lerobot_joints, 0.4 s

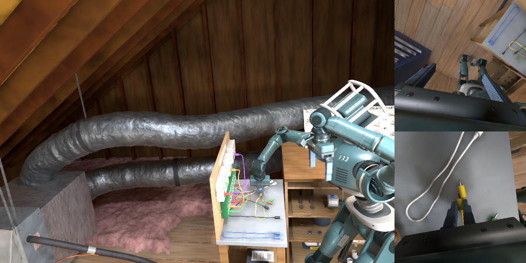R joints 80 69 -99 112 74 -87 157, 376 -370 21, -9 -21 -97, -93 37 0, 13. L joints 160 48 -118 99 -43 110 -132, 331 250 448, 0 0 -100, 0 -100 0, 110. Torso joints 379. Base. Camera 886 1316 1038, -10 -94 -32, -98 14 -11
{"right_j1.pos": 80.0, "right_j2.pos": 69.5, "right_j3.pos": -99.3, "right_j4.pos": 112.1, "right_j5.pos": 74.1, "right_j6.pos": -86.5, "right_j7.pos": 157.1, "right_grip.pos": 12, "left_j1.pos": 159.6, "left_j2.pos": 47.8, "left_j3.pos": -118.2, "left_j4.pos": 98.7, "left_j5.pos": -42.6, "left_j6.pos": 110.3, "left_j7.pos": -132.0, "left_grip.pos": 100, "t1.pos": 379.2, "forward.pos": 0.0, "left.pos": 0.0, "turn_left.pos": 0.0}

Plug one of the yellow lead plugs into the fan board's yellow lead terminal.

{"right_j1.pos": 80.9, "right_j2.pos": 69.8, "right_j3.pos": -98.7, "right_j4.pos": 113.1, "right_j5.pos": 74.4, "right_j6.pos": -88.1, "right_j7.pos": 156.5, "right_grip.pos": 0, "left_j1.pos": 159.6, "left_j2.pos": 47.8, "left_j3.pos": -118.2, "left_j4.pos": 98.7, "left_j5.pos": -42.6, "left_j6.pos": 110.3, "left_j7.pos": -132.0, "left_grip.pos": 100, "t1.pos": 379.3, "forward.pos": 0.1, "left.pos": 0.0, "turn_left.pos": 0.0}
